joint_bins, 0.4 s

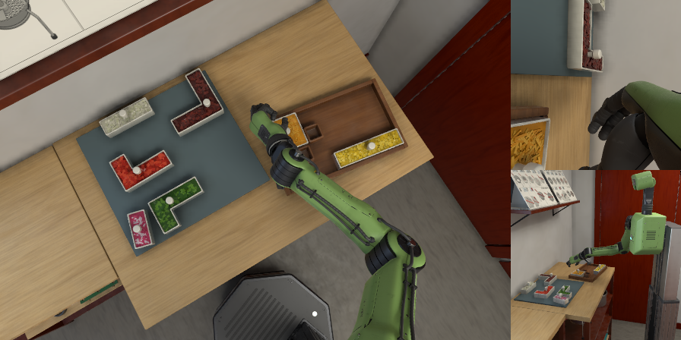R joints -5 45 90 -43 -7, 482 -546 118, 12 -74 -66, 98 18 -3, 41, tips 15 19 124, 24 75 126, 6 75 125, -10 40 65. Torso joints 866. Base. Camera 320 -261 1079, 11 -14 -98, -78 -63 0

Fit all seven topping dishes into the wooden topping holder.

193 104 78 121 96 109 128 128 128 128 128 128 128 128 128 128 128 128 128 128 128 128
